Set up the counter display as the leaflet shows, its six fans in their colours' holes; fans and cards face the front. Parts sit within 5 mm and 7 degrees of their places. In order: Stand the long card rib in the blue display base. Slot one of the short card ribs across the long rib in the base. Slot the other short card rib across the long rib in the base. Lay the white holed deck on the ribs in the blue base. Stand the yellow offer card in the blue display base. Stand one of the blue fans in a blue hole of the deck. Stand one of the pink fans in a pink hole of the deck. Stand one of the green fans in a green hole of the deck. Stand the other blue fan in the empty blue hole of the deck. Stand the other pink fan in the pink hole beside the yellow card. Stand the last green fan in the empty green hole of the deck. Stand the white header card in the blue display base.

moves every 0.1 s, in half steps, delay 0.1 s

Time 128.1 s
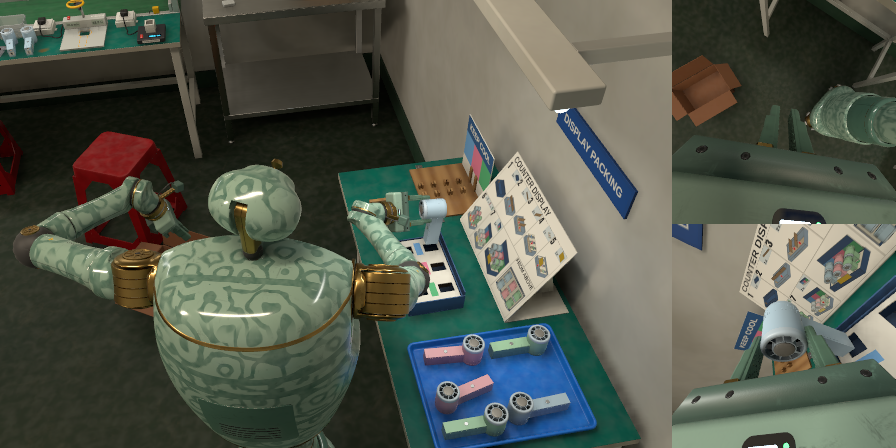C545 R558822586588528538505574433057e535795498 L386820561539591518542500409014e325755492

hold
hold
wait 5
R501496497
Re508496502
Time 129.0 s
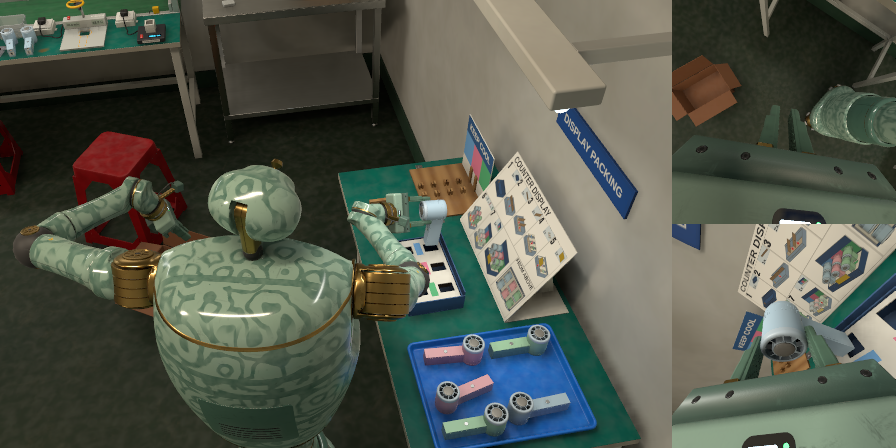C545 R558823586588529538505574433057e535795498 L386820561539591518542500409014e325755492

hold
hold
R499500498
R499504494501500497500
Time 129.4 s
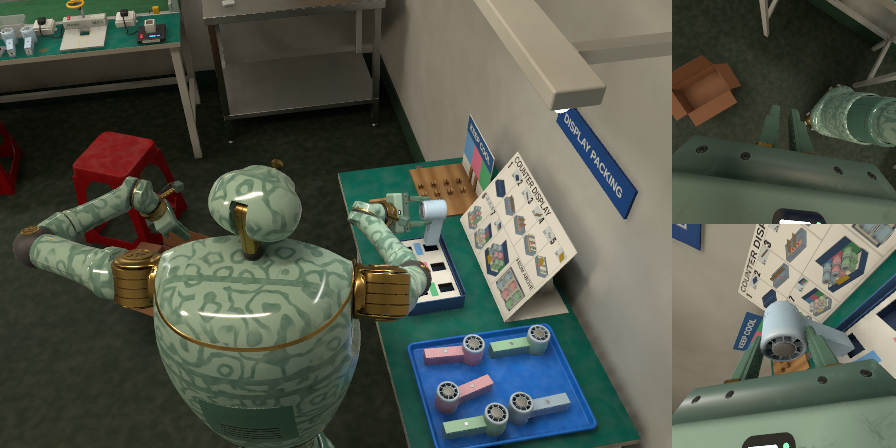C545 R558822586588529538505574433057e536795498 L386820561539591518542500409014e325755492

R498506492500498496500
R499508494
R501508497
R502508499
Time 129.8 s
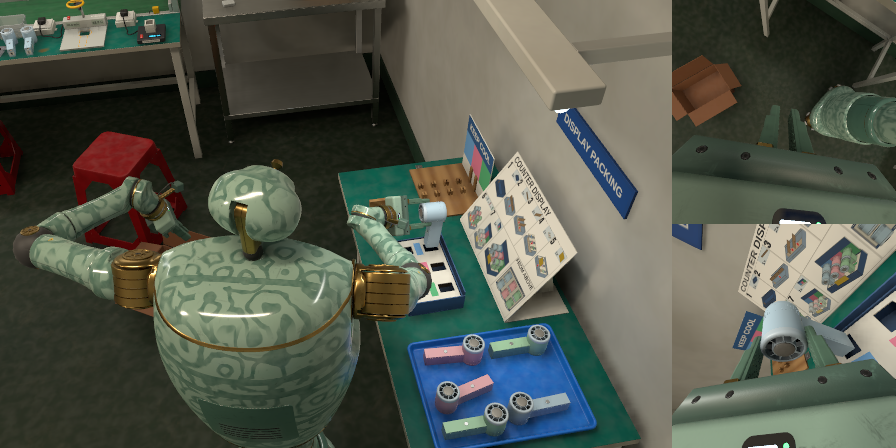C545 R557824584588527539507574433057e536796497 L386820561539591518542500409014e325755492

R500508500
R499508498
R500506500
R501506502
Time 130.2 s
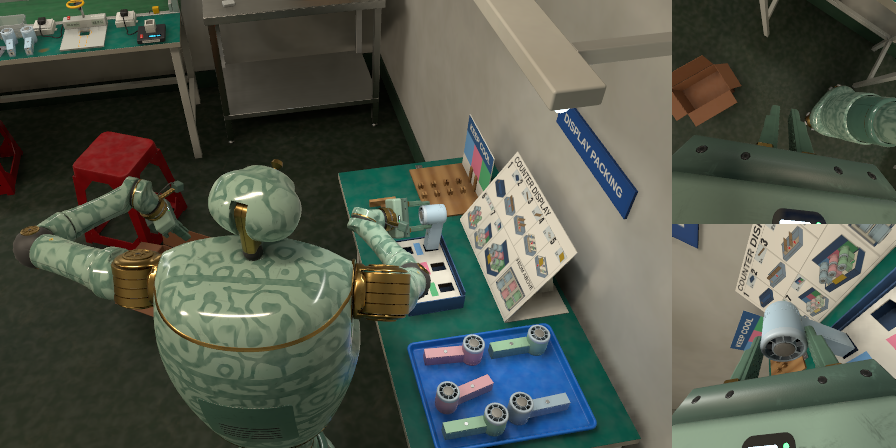C545 R558826584588527539507574433057e536796497 L386820561539591518542500409014e325755492

R500506500
R498506497502500499500
R498504497
hold
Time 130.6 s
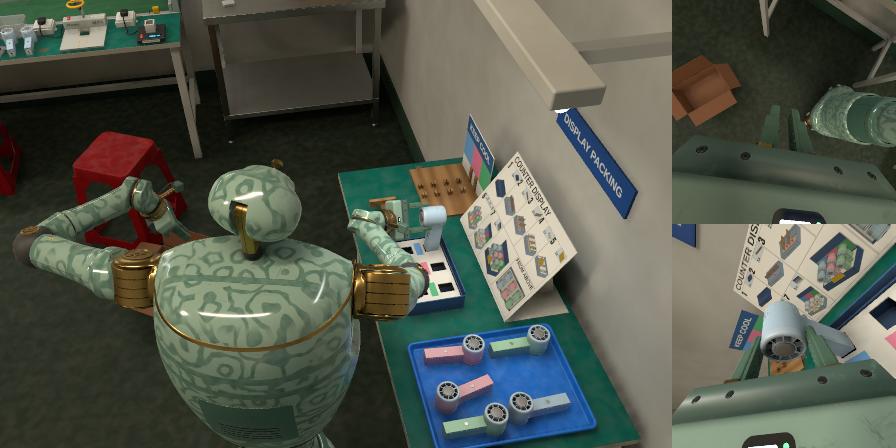C545 R558828584588527539507574433057e535796497 L386820561539591518542500409014e325755492

hold
R495510496504500495500
R492524491507500492500
R491530489507500492500
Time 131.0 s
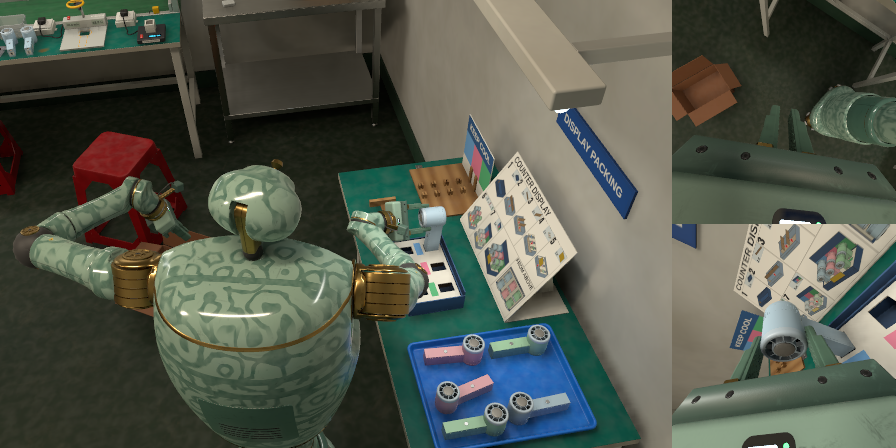C545 R557829584588525539508575434057e534796497 L386820561539591518542500409014e325755492

R494532490508500493500
R495536491507500496500
R497534495503500498500
R496520497
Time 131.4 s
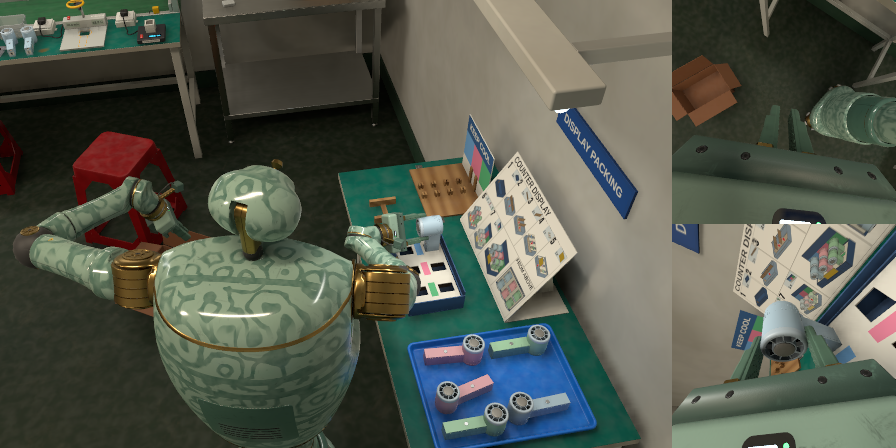C545 R556837582590518541512578439057e529798497 L386820561539591518542500409014e325755492

R499504498
hold
hold
R500498500502500499510
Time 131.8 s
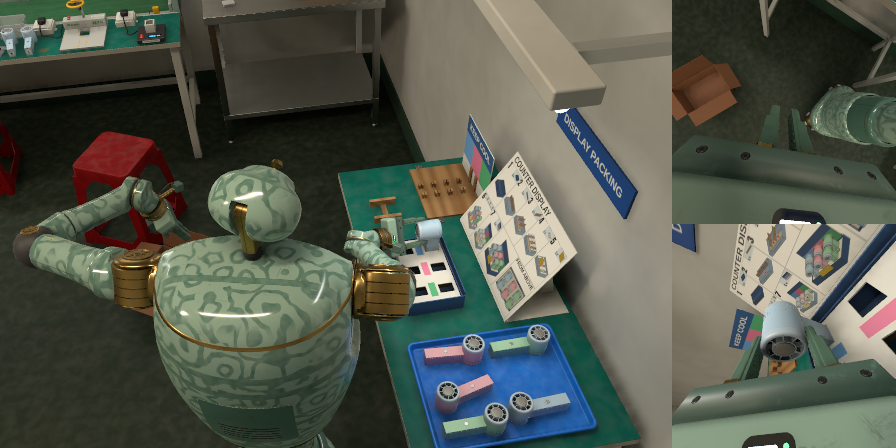C545 R556839582590518541512578439057e528798498 L386820561539591518542500409014e325755492

hold
hold
R501500497
hold
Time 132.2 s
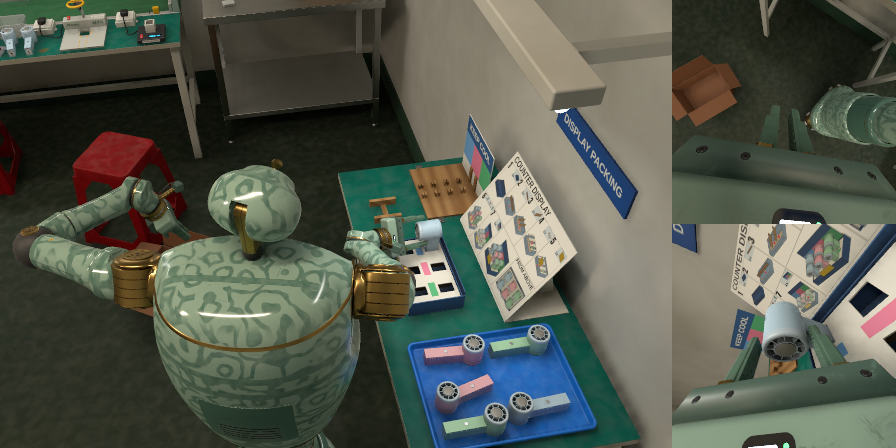C545 R555839582590517541512579439067e527798498 L386820561539591518542500409014e325755492

hold
hold
hold
hold
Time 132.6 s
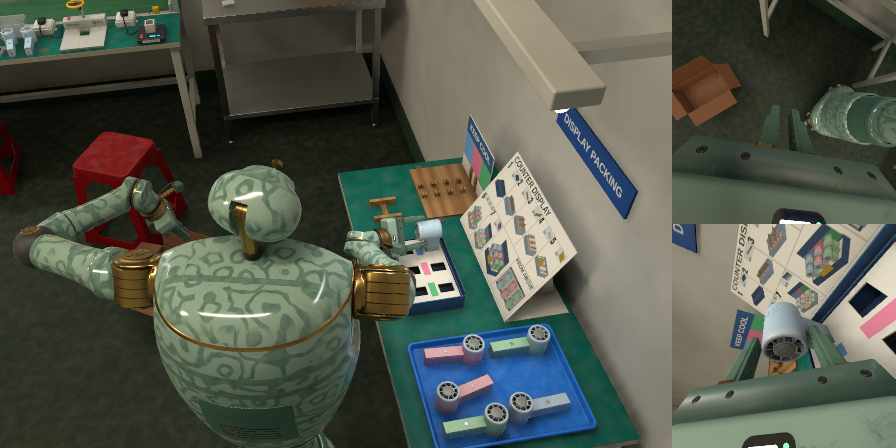C545 R556839582590517541512579439067e527798498 L386820561539591518542500409014e325755492

R478494489
R455488477498500501500
R447482463497500504500
R454478450499500510503
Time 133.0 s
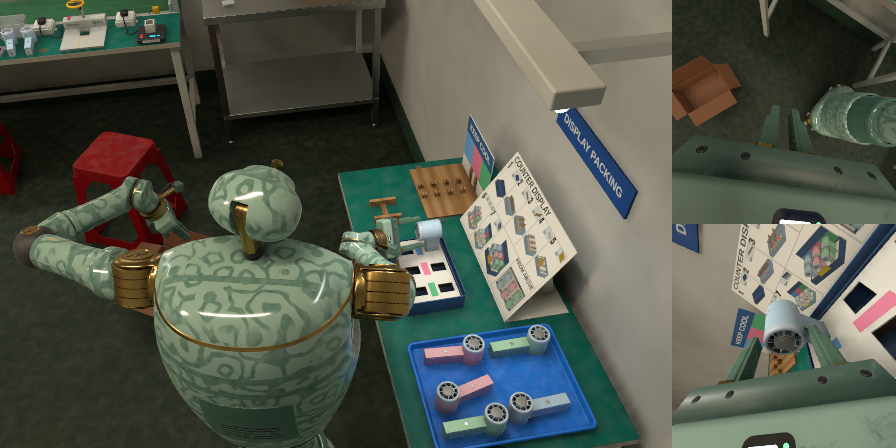C545 R551838580589518541512578439067e527800495 L386820561539591518542500409014e325755492

R483478434497500520500
R518478421497500527500e568528420
R534478414497498531500e572520416
R536478413496498534504e562514414
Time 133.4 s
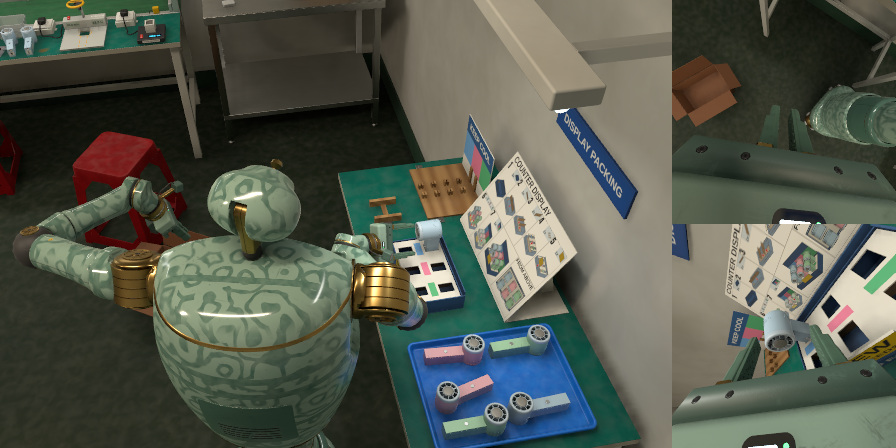C545 R546834566585532541501578437070e536807481 L386820561539591518542500409014e325755492

R533478417494500533500e552508418
R533480420494500533500
R534488421496500534500
R535492423496498534500
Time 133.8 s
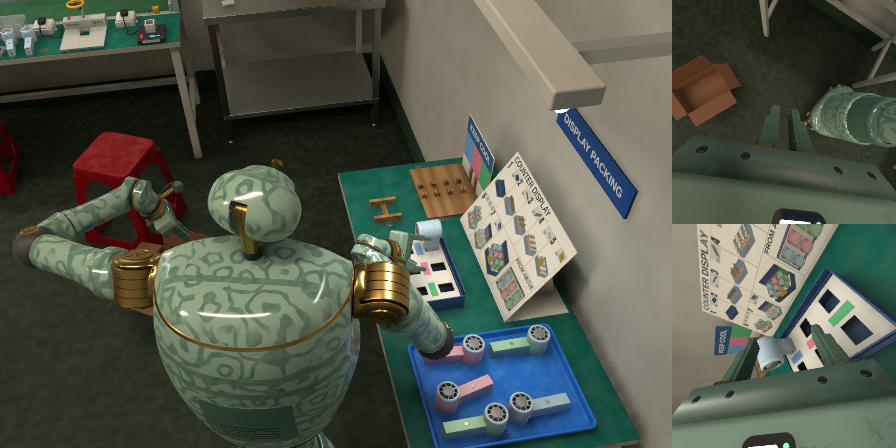C545 R553829547573555541482573434074e548809462 L386820561539591518542500409014e325754492

R533496428494498533500
R532502431494498533503
R533508436495500535500
R532510438495500535500e548460430
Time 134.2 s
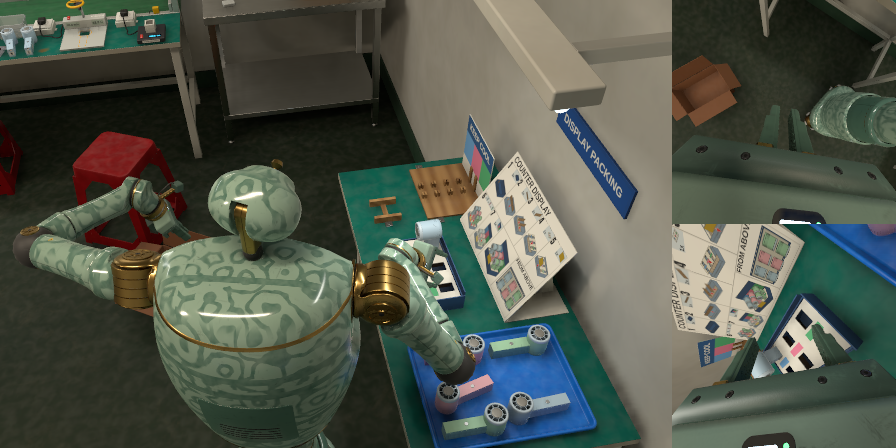C545 R560828531555573539465564431077e557806445 L386820561539591518542500409014e325755492

R531514441494498533500e548452431
R531518446494498533500e540450432
R531522448495498535500e527454434
R532522450495498535500e516460438
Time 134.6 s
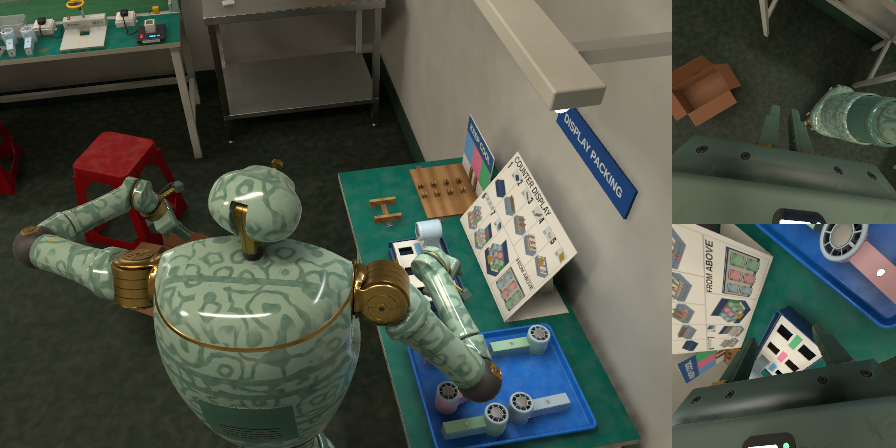C545 R567832518533587537450549428077e567796429 L386820561539591518542500409014e325755492

R533520449494498533500e505468444
R533520449494498533500
R531520448495498535500
R531520448495498535500
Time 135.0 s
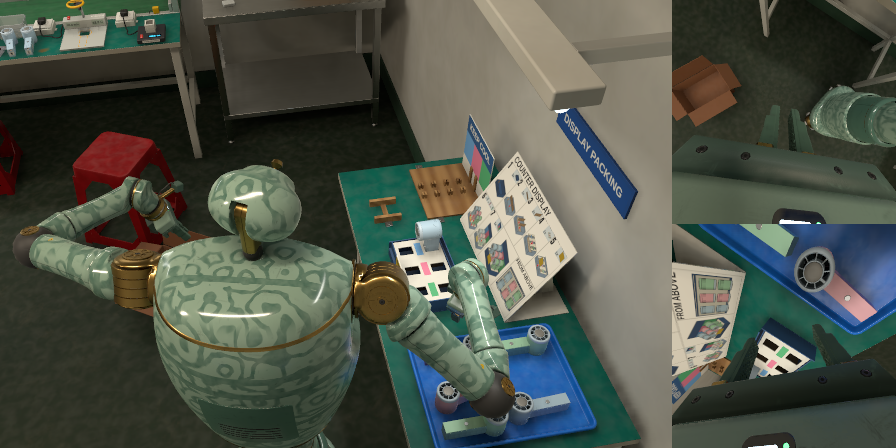C545 R575836507508594533441531426077e569789416 L386820561539591518542500409014e325754492

R532520447494498533500
R532520450495498532500
R526522456494498531500
R518524467495498528500
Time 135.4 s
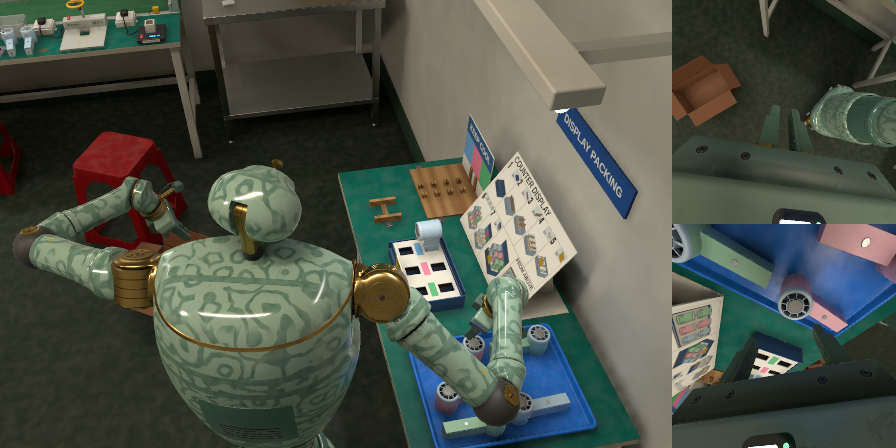C545 R582841495483594530436512424077e569784410 L386820561539591518542500409014e325755492

R508530482497498520500
R499532494499500510500e492518511
R497520499
R497506499498500501500
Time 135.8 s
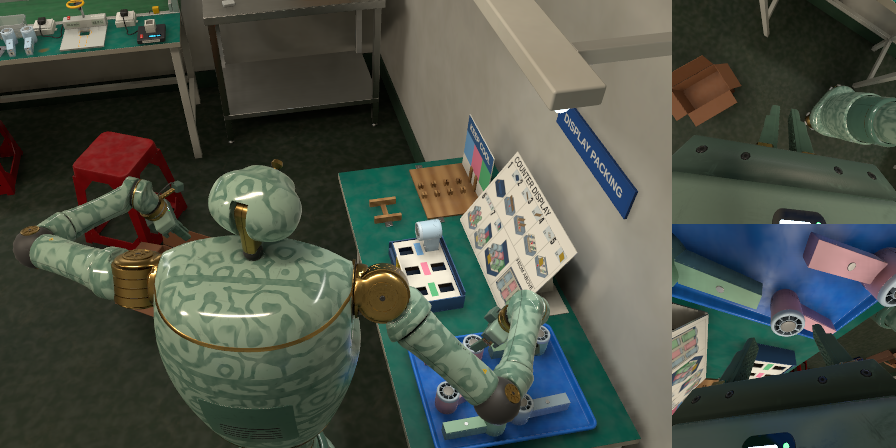C545 R584847491468591528436501423077e569785412 L386820561539591518542500409014e325754492

hold
hold
hold
R493516499
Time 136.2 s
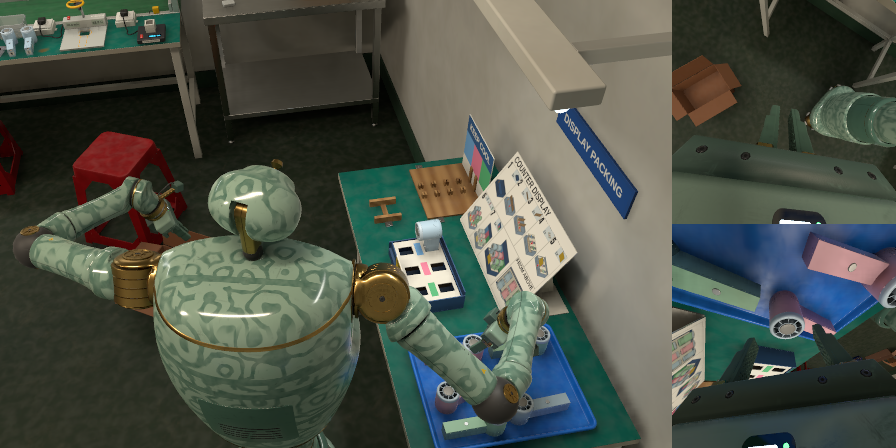C545 R584848491467591527436500423077e569786412 L386820561539591518542500409014e325754492

R484532500500500500495
R483538503
R486536508499500498496
R487534510
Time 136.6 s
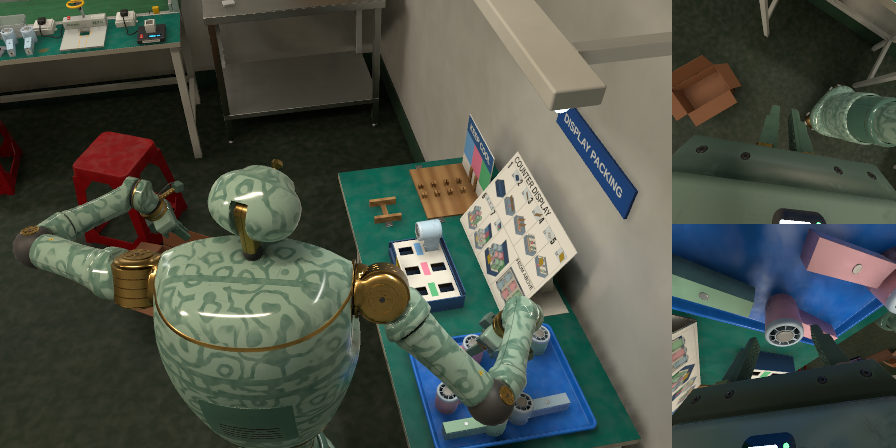C545 R581854491467591527436500423072e567789413 L386820561539591518542500409014e325754492

R491528508
R495516503
hold
hold
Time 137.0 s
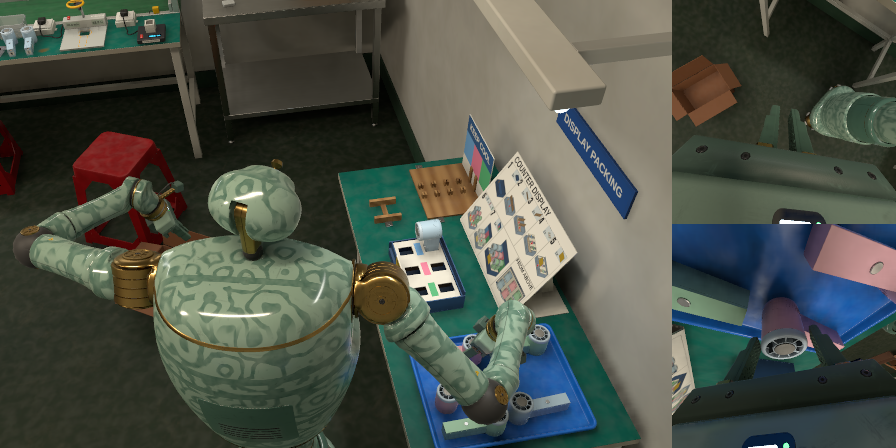C545 R579860493468591526436500423068e565792415 L386820561539591518542500409014e325754492

R500500500500500500482
hold
hold
hold
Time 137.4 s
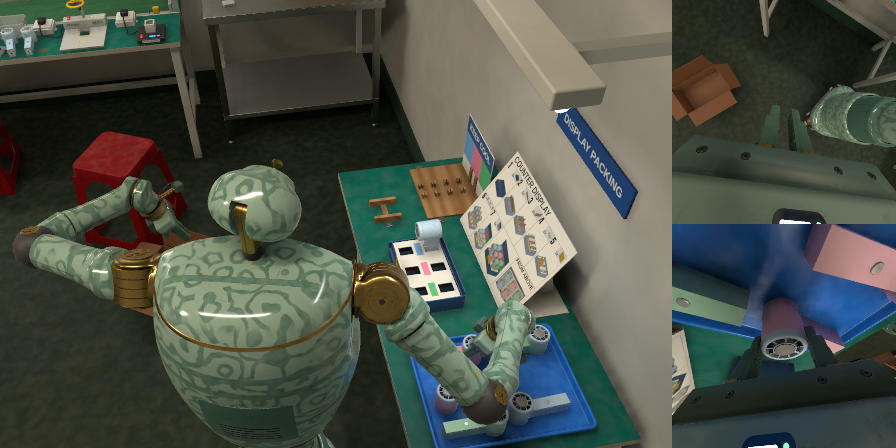C545 R579860493468591526436500423056e565792416 L386820561539591518542500409014e325754492

hold
R500500500500502500490
hold
hold
R499472498
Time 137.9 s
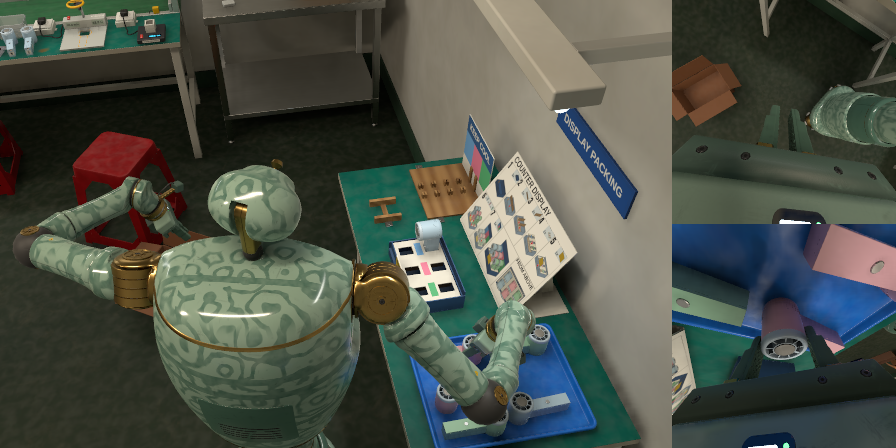C545 R579860493468591527435500424056e565792415 L386820561539591518542500409014e325754492

R498444501500498496500e512478484
R497424511501498490500
R494414526504500486500
R491422553503498480500
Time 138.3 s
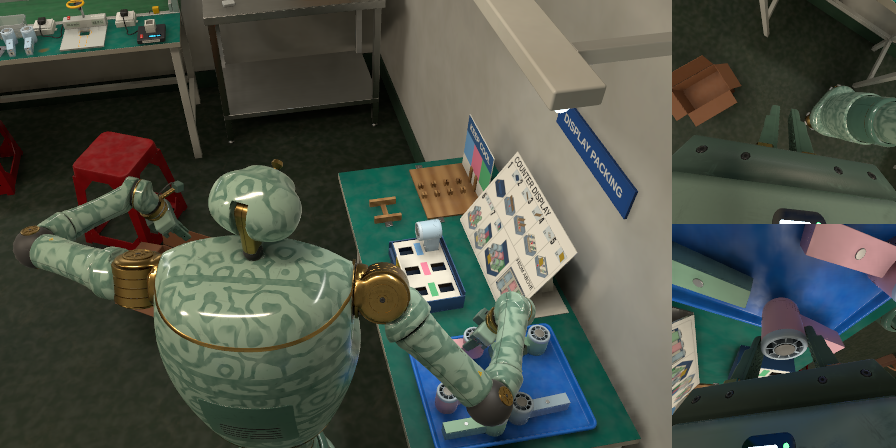C545 R579849494472592527436503423056e567788413 L386820561539591518542500409014e325755492

R487434579503498473500
R485448591506498469500e539488565
R483456597506498467500e538488580
R483460597505498465500e535486590
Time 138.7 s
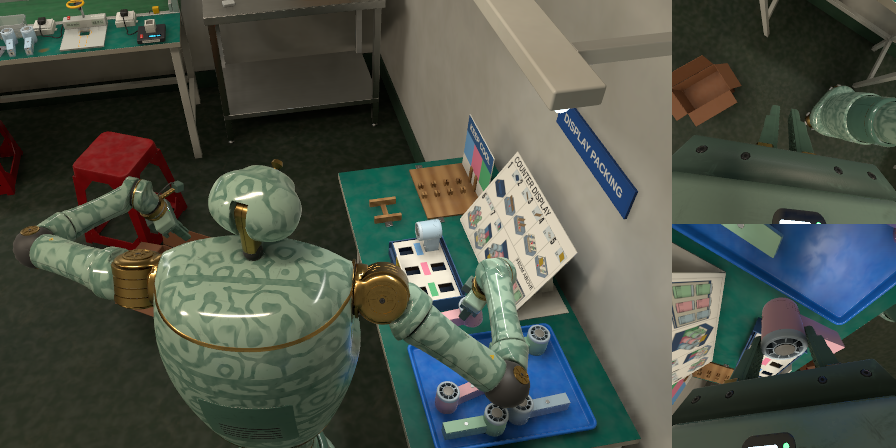C545 R576835509491595529439517423056e576782421 L386820561538591518542500409014e325755492

R485462591505498465500e525490594
R485468580505498465500e510504586
R484472569507498464500e490522577
R483476560507498464500e478534570
